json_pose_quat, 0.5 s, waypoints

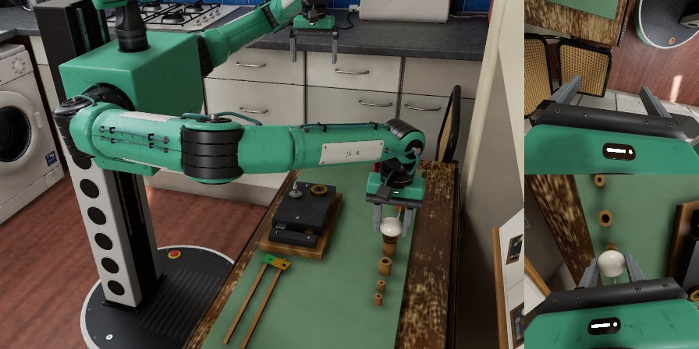R 726 -142 827, 0 0 -100, -100 -4 0, 47. L 418 368 1021, 0 0 -100, -100 -5 0, 110. Base. Camera 786 -1013 1469, -32 80 -51, 94 35 -5
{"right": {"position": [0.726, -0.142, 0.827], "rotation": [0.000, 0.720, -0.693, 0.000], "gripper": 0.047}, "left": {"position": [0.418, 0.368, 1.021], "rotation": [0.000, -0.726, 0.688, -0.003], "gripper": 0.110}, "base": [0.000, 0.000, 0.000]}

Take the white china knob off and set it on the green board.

{"right": {"position": [0.727, -0.142, 0.818], "gripper": 0.037}}
